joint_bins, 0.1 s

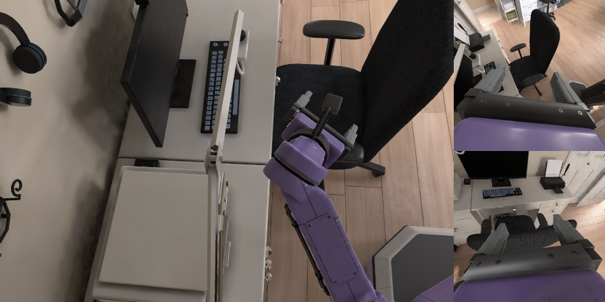R joints 151 93 50 129 67 55 -14, 525 -288 1211, 81 35 -46, 51 -80 30, 94. L joints 124 81 91 91 109 101 -92, 476 341 1332, 35 -77 -53, -93 -23 -28, 94. Torso joints 791. Camera 243 690 2007, 40 -21 -89, -63 -77 -10

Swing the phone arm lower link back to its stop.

128 128 128 128 128 128 128 255 130 128 128 131 121 125 131 255 128
